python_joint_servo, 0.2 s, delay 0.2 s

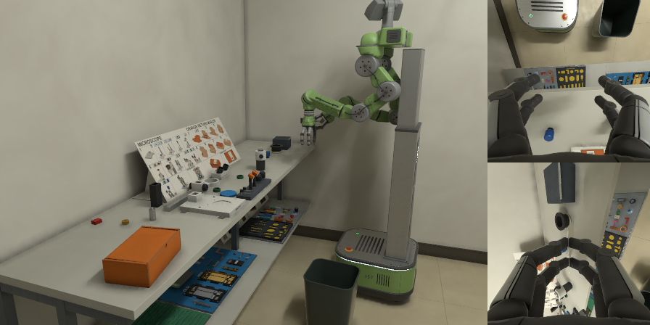R joints -15 -34 18 129 155 72 -14, 457 -116 188, 77 13 -62, -61 -10 -79, 0, tips 19 -5 145, 18 5 145, -18 5 145, -18 -5 145. L joints -6 -41 78 72 125 141 41, 400 166 146, 0 0 -100, 0 100 0, 90, tips 18 53 147, 18 -53 146, -18 -53 147, -18 53 146. Torso joints 744. Base. Camera -285 2283 596, 45 -86 -25, -89 -46 -2
right.servo_j([-0.264, -0.602, 0.312, 2.255, 2.709, 1.251, -0.243])
right.gripper.move(0.000)
right.move_thumb(0.019, -0.005, 0.145)
right.move_index(0.018, 0.005, 0.145)
right.move_middle(-0.018, 0.005, 0.145)
right.move_ring(-0.018, -0.005, 0.145)
left.servo_j([-0.098, -0.707, 1.357, 1.260, 2.184, 2.465, 0.716])
left.gripper.move(0.090)
left.move_thumb(0.018, 0.053, 0.147)
left.move_index(0.018, -0.053, 0.146)
left.move_middle(-0.018, -0.053, 0.147)
left.move_ring(-0.018, 0.053, 0.146)
torso.move(0.744)
base.move(0.000, 0.000, 0.000)

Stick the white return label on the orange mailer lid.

right.servo_j([-0.259, -0.598, 0.312, 2.250, 2.714, 1.252, -0.248])
right.move_thumb(0.019, 0.017, 0.132)
right.move_index(0.018, -0.023, 0.128)
right.move_middle(-0.018, -0.023, 0.128)
right.move_ring(-0.018, 0.026, 0.124)
left.servo_j([-0.099, -0.699, 1.354, 1.253, 2.184, 2.464, 0.717])
left.move_index(0.018, -0.052, 0.146)
left.move_middle(-0.018, -0.052, 0.147)
base.move(-0.102, 0.065, 0.000)
